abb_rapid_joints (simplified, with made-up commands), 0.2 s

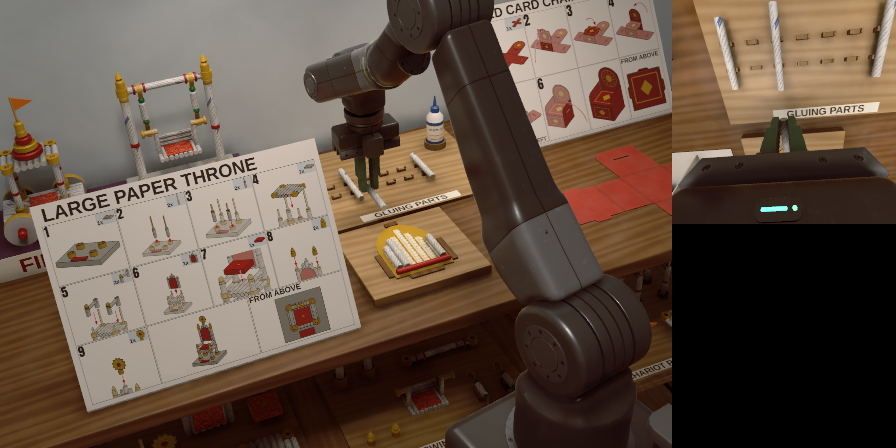R joints -1 46 70 0 63 11, 641 -56 855, 1 0 -100, -17 -98 0, 11. Torso joints 370. Base. Camera -441 573 1628, 73 -38 -56, -50 -86 -8
MoveAbsJ [-0.9,46.2,70.1,-0.1,63.0,10.9], v10, fine, tool0;
g_MoveTo 11.1;
Set_torso [370.1];
Set_base [0.0,0.0,0.0];

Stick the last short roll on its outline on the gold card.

MoveAbsJ [-0.3,40.9,80.8,-0.1,58.0,10.3], v300, fine, tool0;
g_MoveTo 9.7;
Set_base [-0.1,0.1,0.0];
